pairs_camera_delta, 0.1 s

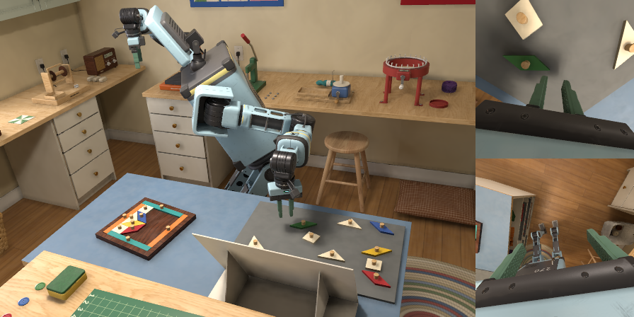R -461 -448 1983, 8 87 48, -11 -47 88, 110. L 169 192 1502, 8 87 48, -99 11 -4, 26. Base. Camera 971, -8 -87 -48

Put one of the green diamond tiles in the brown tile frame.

R: position x=+0 y=+0 z=+0 | L: position x=+42 y=+1 z=-2 rotation rx=-0.6 ry=-0.8 rz=-0.5
